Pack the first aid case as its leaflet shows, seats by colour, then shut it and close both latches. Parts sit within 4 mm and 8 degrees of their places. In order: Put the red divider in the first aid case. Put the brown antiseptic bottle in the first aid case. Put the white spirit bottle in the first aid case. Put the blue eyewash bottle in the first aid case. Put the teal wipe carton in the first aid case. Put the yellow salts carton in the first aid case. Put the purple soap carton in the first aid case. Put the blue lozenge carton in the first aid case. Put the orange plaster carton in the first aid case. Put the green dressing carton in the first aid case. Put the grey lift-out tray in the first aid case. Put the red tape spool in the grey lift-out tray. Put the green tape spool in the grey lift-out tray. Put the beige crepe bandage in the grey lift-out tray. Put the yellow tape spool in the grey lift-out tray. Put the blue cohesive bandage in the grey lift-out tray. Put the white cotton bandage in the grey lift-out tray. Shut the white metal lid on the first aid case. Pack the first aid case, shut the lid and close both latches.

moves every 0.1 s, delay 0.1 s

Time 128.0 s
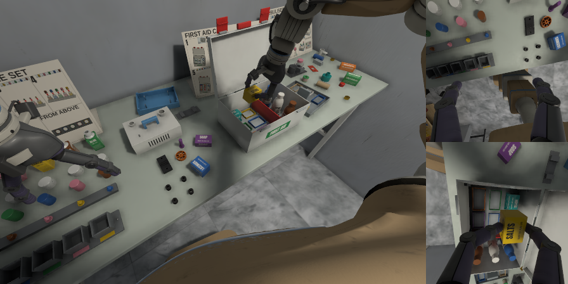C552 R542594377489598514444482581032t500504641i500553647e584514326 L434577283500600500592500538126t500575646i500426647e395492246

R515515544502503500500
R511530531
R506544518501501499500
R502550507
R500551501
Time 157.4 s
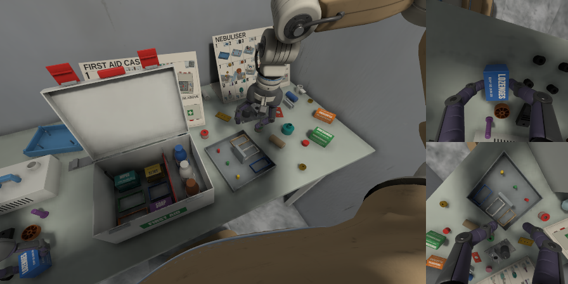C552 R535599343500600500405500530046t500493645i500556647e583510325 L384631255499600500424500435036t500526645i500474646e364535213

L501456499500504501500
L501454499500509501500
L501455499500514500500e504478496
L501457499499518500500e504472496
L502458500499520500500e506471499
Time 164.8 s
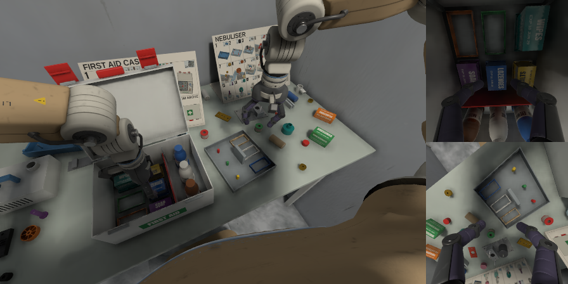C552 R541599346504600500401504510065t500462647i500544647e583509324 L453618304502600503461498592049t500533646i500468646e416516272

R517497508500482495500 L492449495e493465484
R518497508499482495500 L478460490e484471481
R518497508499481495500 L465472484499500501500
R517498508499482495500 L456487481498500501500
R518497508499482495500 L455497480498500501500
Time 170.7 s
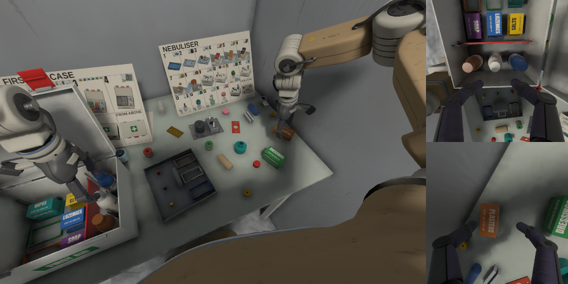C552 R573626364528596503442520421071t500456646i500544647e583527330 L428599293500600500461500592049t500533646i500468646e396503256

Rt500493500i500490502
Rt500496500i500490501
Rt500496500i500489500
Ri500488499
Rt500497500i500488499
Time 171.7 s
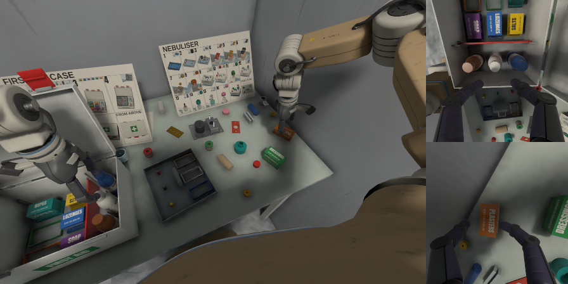C552 R573625364528596503442520421052t500441647i500510646e583527330 L428599293500600500461500592049t500533646i500468646e396503256

R499499498t500496500
R499507498t500496500
R500516498t500496500
R500520499500499499500t500496500e497520504
R500520498t500496499
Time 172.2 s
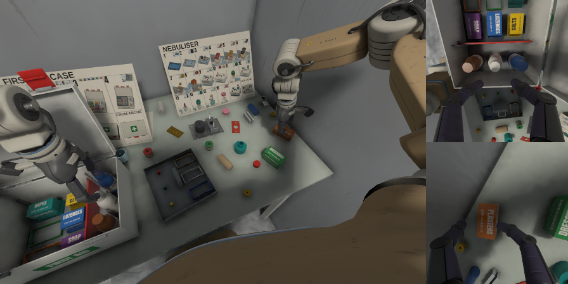C552 R573631364529596503442520421056t500434647i500507646e582532331 L428599293500600500461500592049t500533646i500468646e396503256

R500517498t500495499
R500513499t500495499
R500506498
Rt500498500
Rt500499500
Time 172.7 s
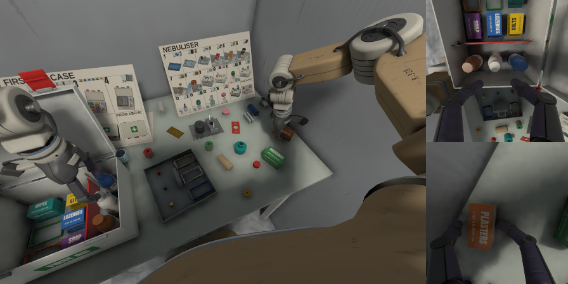C552 R573639364529596503442520421062t500427646i500507646e581537331 L428600293500600500461500592049t500533646i500468646e396503256

hold
Rt500502499i500493495
Rt500503500i500491495
Rt500504500i500491494
Rt500506501i500493495
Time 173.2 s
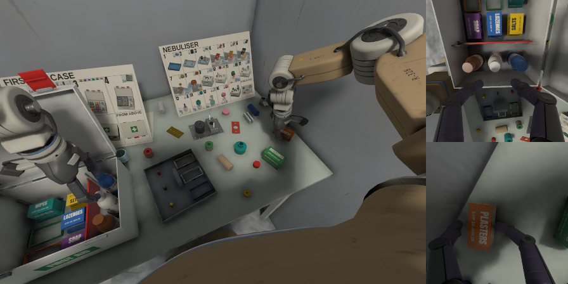C552 R573639364529596503442520421053t500429646i500499641e581537331 L428600293500600500461500592049t500533646i500468646e396503256

Rt500506500i500495495
Rt500506500i500496495
Rt500506500
Rt500506500
Rt500509501i500498498
Rt500510501i500496497
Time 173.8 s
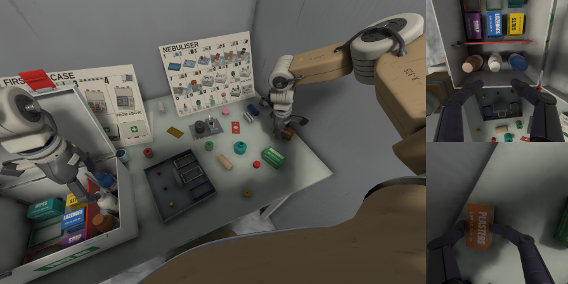C552 R573639364529596503442520421039t500439646i500495636e581537331 L428600293500600500461500592049t500533646i500468646e396503256

Rt500510501i500494496
Ri500492494
Rt500507502i500490493
R499496499t500506502i500488491
R499483499
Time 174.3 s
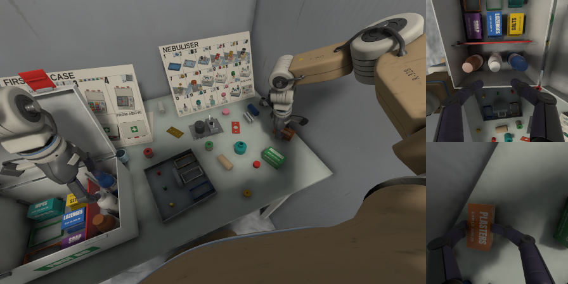C552 R573638364529596503442520421038t500441646i500495636e581537331 L428600293500600500461500592049t500533646i500468646e396503256

R499467498
R500452498
R500446498
R498443498e498465494
R494444497e491462493
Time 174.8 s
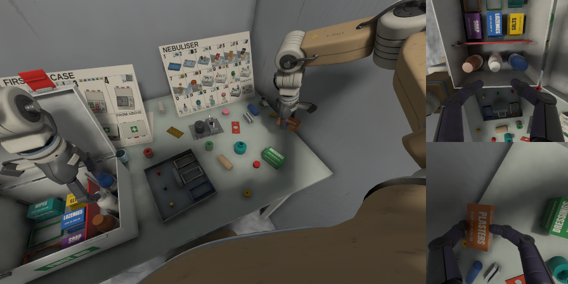C552 R573618364529596504442520421038t500439646i500494635e586523328 L428600293500600500461500592049t500533646i500468646e396503256

R480451495e480464494
R465463491e467469497
R454479488e458479500
R449491488500501500500e456490502
R452497489500504501500e459496501
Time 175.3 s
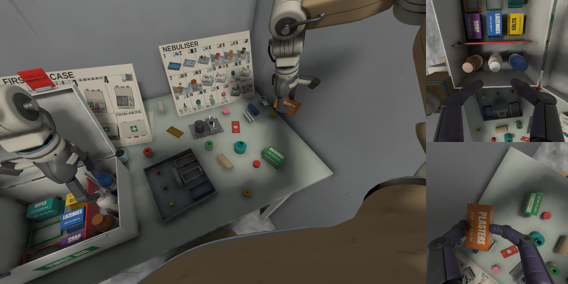C552 R557599360529595504442521421038t500439646i500494635e571508326 L428599293500600500461500592049t500533646i500468646e396503256

R460498490501508502500e467498500
R472498493501513503500
R480498495502516504500
R483499495502518504500
R483499496502518504500
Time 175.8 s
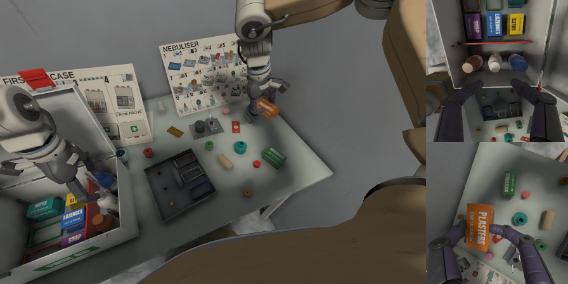C552 R540599357526597500426520435038t500439646i500494635e561509326 L428599293500600500461500592049t500533646i500468646e396503256

R484499496502518504500e490502500
R483498495501518504500e489500499
R483497495501518504500e490500499
R483498496501518503500
R483499496501518503500
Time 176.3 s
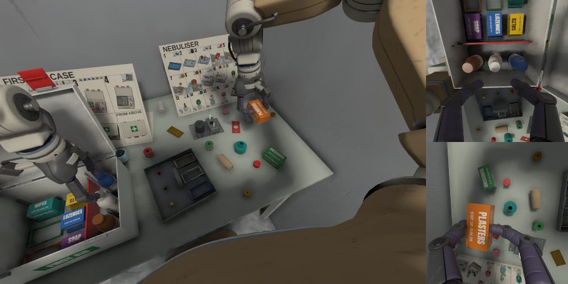C552 R531598355519598495408516464038t500439646i500494635e556509326 L428599293500600500461500592049t500533646i500468646e396503256

R483499496501518503500
R484498495500518503500e489502499
R484498495500518503500e488501499
R483498496500518502500
R483499495499518502500
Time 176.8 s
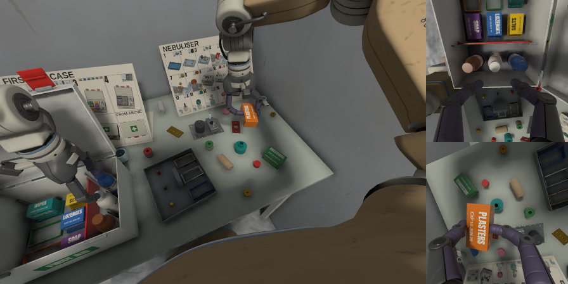C552 R521598353512599491401512497038t500439646i500494635e552511326 L428599293500600500461500592049t500533646i500468646e396503256

R483499495499518502500
R484498496499518502500
R484498496499518502500e487502498
R483498495499518501500
R483498495499518501500
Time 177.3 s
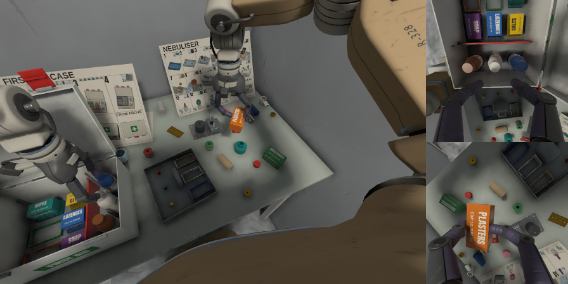C552 R512598352505599485405509529038t500439646i500494635e547513326 L428599293500600500461500592049t500533646i500468646e396503256

R483498496498518501500
R484499496498518501500e487505498
R484499495498518501500e489504498
R484498495497518501500
R484498495497518501500
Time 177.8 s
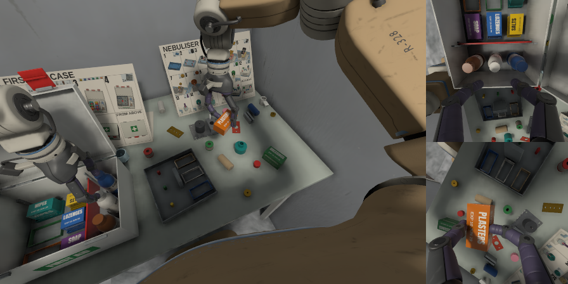C552 R502598350498598481420510559038t500439646i500494635e542515325 L428599293500600500461500592049t500533646i500468646e396503256

R484499495497518500500
R484499495497518500500e485506496
R484499495496518500500e485505495
R484498495496517500500
R484499496496517500500
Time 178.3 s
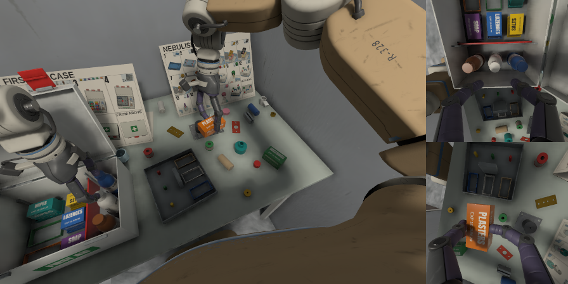C552 R493598348492597476444516581038t500439646i500494635e536519323 L428599293500600500461500592049t500533646i500468646e396503256

R485499496496516500500e486507495
R491499496498511500500
hold
hold
hold
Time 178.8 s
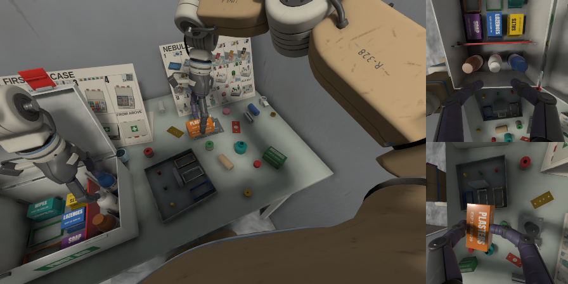C552 R487598347487596474460519590038t500439646i500494635e533520323 L428599293500600500461500592049t500533646i500468646e396503256

hold
hold
R503499497
R504500497
hold
hold
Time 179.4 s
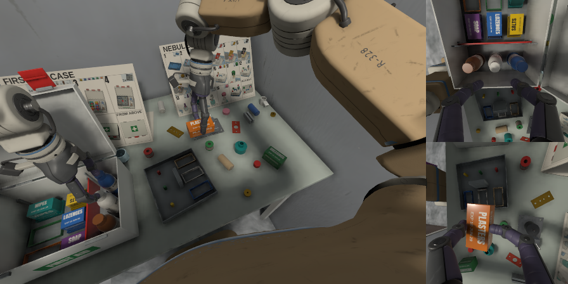C552 R488598347487596474460519590038t500439646i500494635e534520323 L428599293500600500461500592049t500533646i500468646e396503256

hold
hold
B499504500
B497510500
R500498496500500499500 B495517500
B494524500
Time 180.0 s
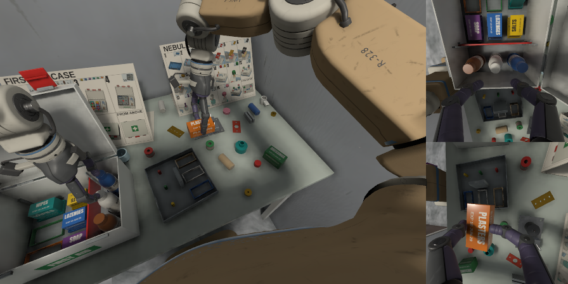C553 R488598347487596474460519590038t500439646i500494635e532520322 L428599293500600500461500592049t500533646i500468646e395503254

B493530500
B491537500
B489543500
B488547500
B487552500
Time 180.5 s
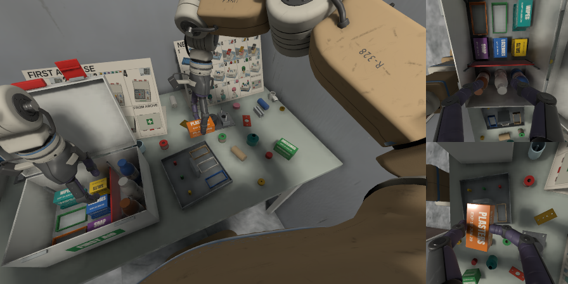C552 R488598347488596474460520590038t500439646i500494635e531520321 L428599293500600500461500592049t500533646i500468646e394503254

B486556500
B485560500
R501499497 B484563500
B484563500
B484565500
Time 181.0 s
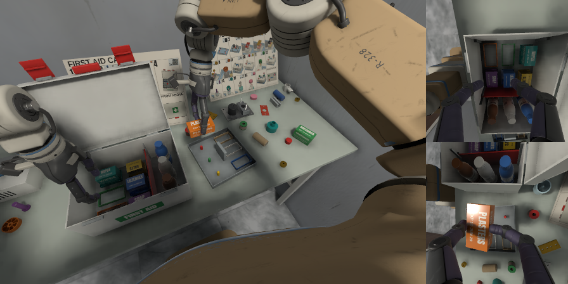C552 R488598347488596474460520590038t500439646i500494635e531520321 L428599293500600500461500592049t500533646i500468646e393503253

B483565500
B483567500
B484564500
B484563500
B484561500
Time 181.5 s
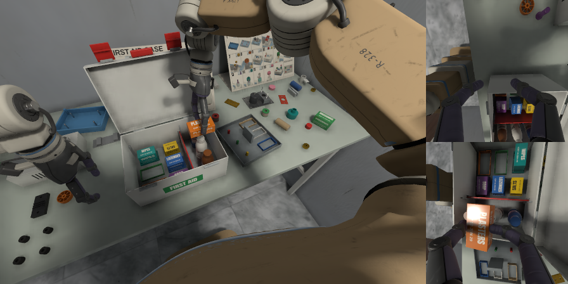C552 R488598347488596474460520590038t500439646i500494635e531520321 L428599293500600500461500592049t500533646i500468646e394503254

B486557500
B487555500
B487551500
B488545500
B490540500
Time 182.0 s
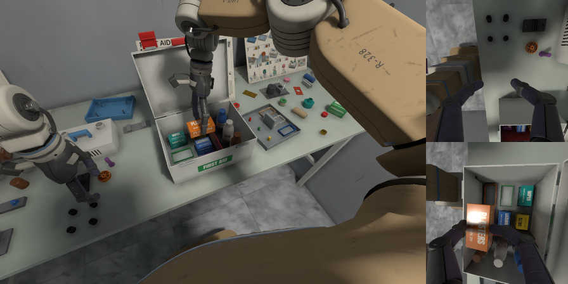C552 R488598347488596474460520590038t500439646i500494635e533520322 L428599293500600500461500592049t500533646i500468646e395503255

B491535500
B493528500
B495522500
B496515500
B498507500
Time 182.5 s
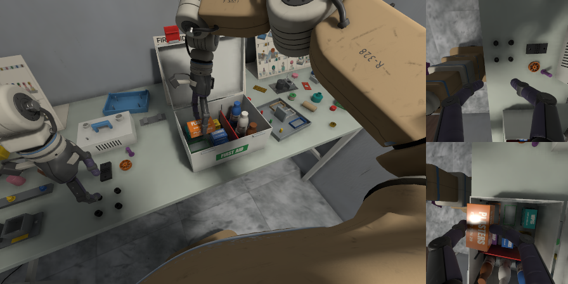C552 R488598347488596474460520590038t500439646i500494635e534520323 L428599293500600500461500592049t500533646i500468646e397503256

hold
hold
hold
hold
R505507498
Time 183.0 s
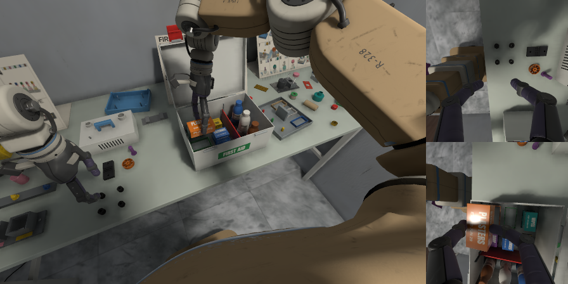C552 R488598347488596474460520590038t500439646i500494635e533520323 L428599293500600500461500592049t500533646i500468646e396503256

R509517499500500501500
R509532499
R505542498
R502547498
R501544497
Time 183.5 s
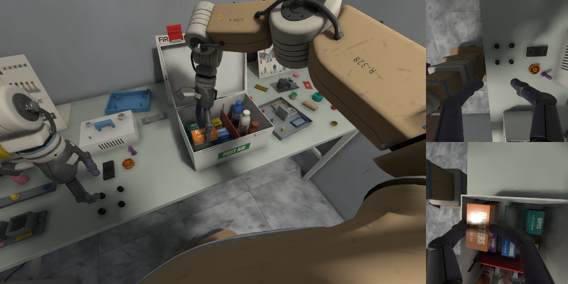C552 R490613347487595473460520589038t500439646i500494635e536531326 L428599293500600500461500592049t500533646i500468646e396503256

R501539496
R502531496
R503523495
R504518494
R503509495
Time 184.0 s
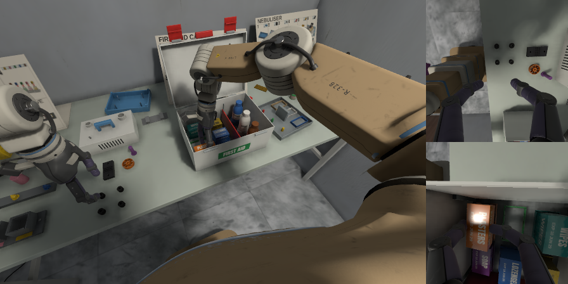C552 R491631346487596473460520589038t500439646i500494635e535542326 L428599293500600500461500592049t500533646i500468646e396503256

hold
hold
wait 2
R501498498
R500498498
hold
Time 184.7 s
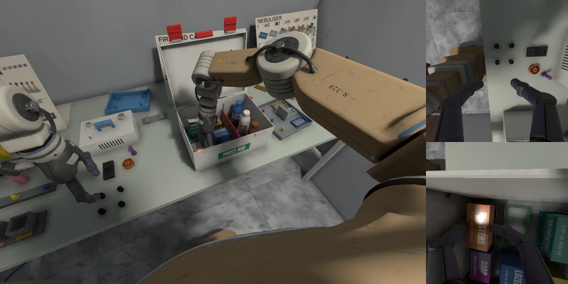C552 R491633346487596474460519590038t500439646i500494635e536543326 L428599293500600500461500592049t500533646i500468646e396503256

hold
hold
R503501497498499498500
R503503497497498497500
R501502498498499498500
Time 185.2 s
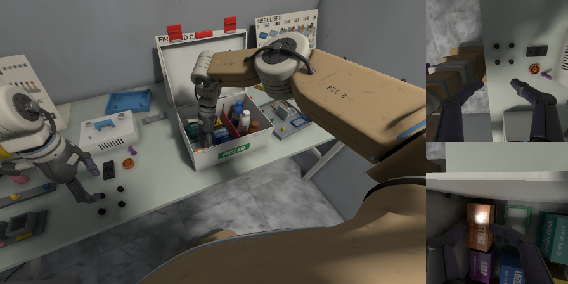C552 R491634345489595472459522589038t500439646i500494635e531544324 L428599293500600500461500592049t500533646i500468646e396503256

R501502498
R502503497
R503504498
R502504498
R502503498
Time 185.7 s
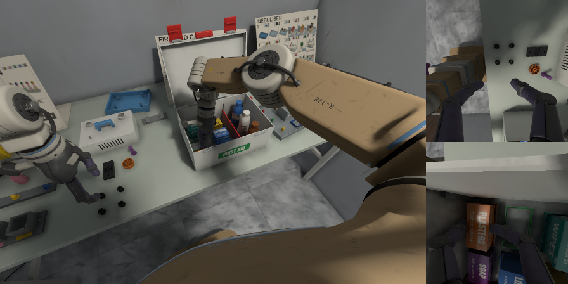C552 R491636346490595470459523588038t500439646i500494635e529547322 L428599293500600500461500592049t500533646i500468646e396503256

hold
hold
R502499497
hold
Rt500496500i500507506
Rt500495499i500510507
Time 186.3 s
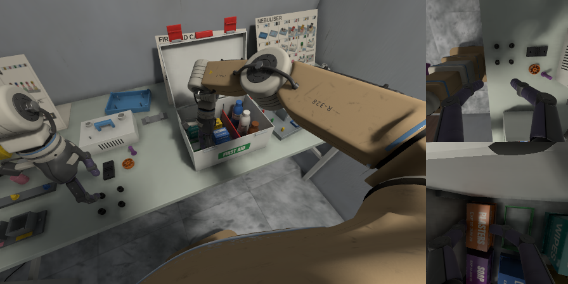C552 R491637346490595470459523588039t500438646i500494635e529547322 L428599293500600500461500592049t500533646i500468646e396503256

Rt500494499i500514508
Rt500493498i500510506
Rt500492498i500504504
Ri500502503
Rt500491497i500502503
Rt500491497i500503503
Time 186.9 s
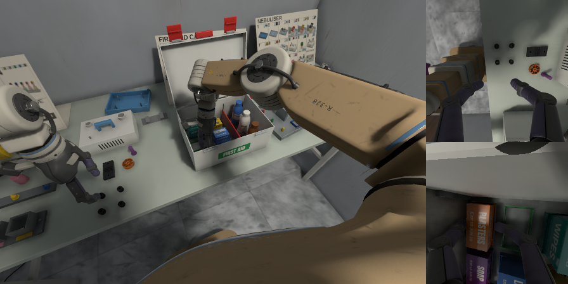C552 R491637346490595471459523588049t500435646i500501642e529547322 L428599293500600500461500592049t500533646i500468646e396503256

R502499496t500491497i500505504
Rt500492498i500508505
Rt500493498i500511505
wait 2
R502484497
R501467498500500500500
R502452497t500498500i500498498
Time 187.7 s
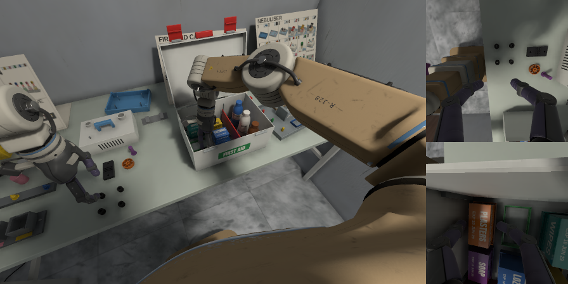C552 R491631346490595471459522589060t500433645i500510647e531542323 L428599293500600500461500592049t500533646i500468646e396503255

R503445496t500501501i500495497e509462504
R504442496t500503502
R505444497499499500500
R508458499501494501500t500500501
R511472501503488502500t500500499i500500501
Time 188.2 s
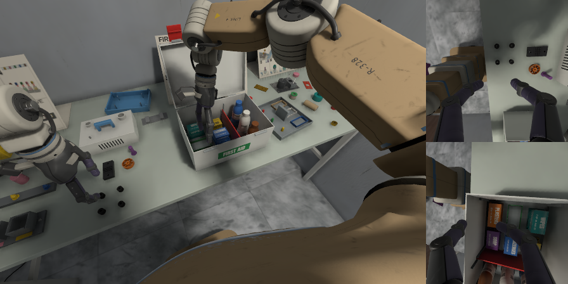C552 R492603347490596472456521587053t500436647i500506644e536523325 L428599293500600500461500592049t500533646i500468646e396503256

R514482502503484503500
R516488503503482504500t500501499
R518492503504482504500t500501500
R519495504504482503500
R519497504504482503500t500501500
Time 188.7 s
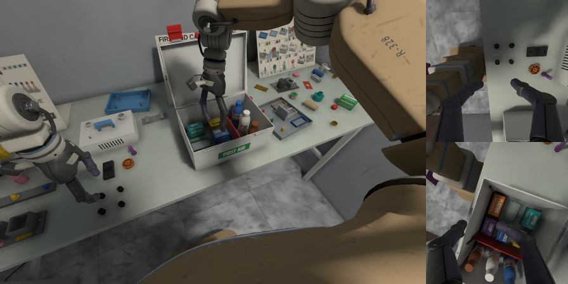C552 R500597350492597476430511570052t500437646i500506645e544516326 L428599293500600500461500592049t500533646i500468646e396503256

R518498504504482503500
R519499504504482503500
R519499505504482502500
R519500505504482502500
R518499505504482502500
